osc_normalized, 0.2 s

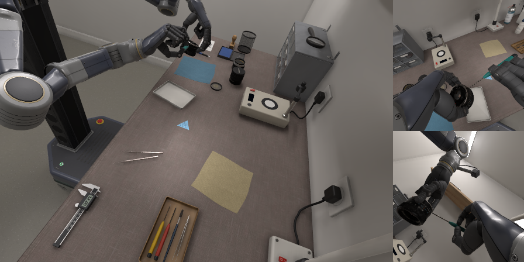R 516 10 258, 94 24 -26, 16 37 92, 0, tips 18 35 107, 19 54 109, 7 45 64, -10 43 57, -22 42 52. L 496 107 220, -23 -36 -91, -97 0 25, 55, tips 15 -13 124, 24 -83 125, 6 -84 125, -10 -43 55, -22 -42 51. Camera 685 -605 596, -8 65 -75, 94 30 16

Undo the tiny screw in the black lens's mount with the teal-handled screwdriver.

[0.001, 0.001, 0.005, 0.024, -0.216, 0.069, 1.00, 0.000, 0.000, 0.000, 0.000, 0.000, 0.000, 0.000, 0.000, 0.000, 0.000, 0.000, 0.000, 0.000, 0.000, 0.000, 0.000, 0.000, 0.000, 0.000, 0.000, 0.000, 0.17, 0.000, 0.000, 0.000, 0.000, 0.000, 0.000, 0.000, 0.000, 0.000, 0.000, 0.000, 0.000, 0.000, 0.000, 0.000]
